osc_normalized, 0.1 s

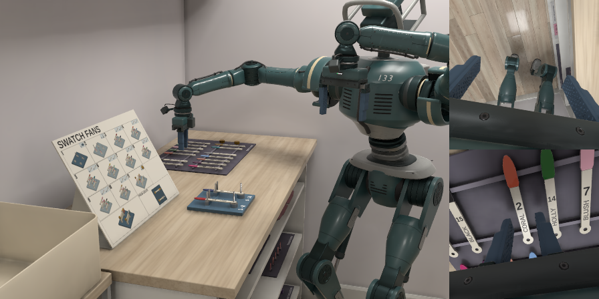R 338 -651 848, 0 -1 -100, -89 -46 0, 30. L 459 122 1107, 0 0 -100, 0 -100 0, 110. Base. Camera 1706 894 1399, -69 -67 -26, -70 72 0

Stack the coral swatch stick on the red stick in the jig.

[0.004, 0.004, -0.022, 0.000, 0.000, 0.000, 0.55, 0.000, 0.000, 0.000, 0.000, 0.000, 0.000, -1.00, 0.000, 0.000, 0.000]
